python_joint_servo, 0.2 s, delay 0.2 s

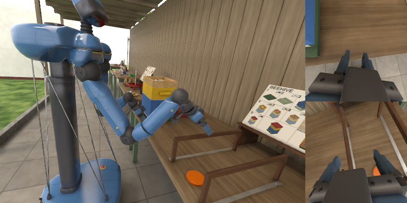R joints 22 30 114 22 -102 -13, 638 -349 925, 71 11 -70, 9 -99 -7, 94. L joints -41 -7 136 -21 -95 26, 420 24 780, 64 -8 -77, -13 -99 0, 36. Torso joints 479. Base. Camera 244 -929 1227, 20 94 -29, 98 -18 9
right.servo_j([0.377, 0.524, 1.985, 0.381, -1.773, -0.220])
right.gripper.move(0.094)
left.servo_j([-0.720, -0.116, 2.378, -0.368, -1.651, 0.448])
left.gripper.move(0.036)
torso.move(0.479)
base.move(0.000, 0.000, 0.000)

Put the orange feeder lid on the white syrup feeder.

right.servo_j([0.457, 0.462, 1.867, 0.181, -1.803, -0.218])
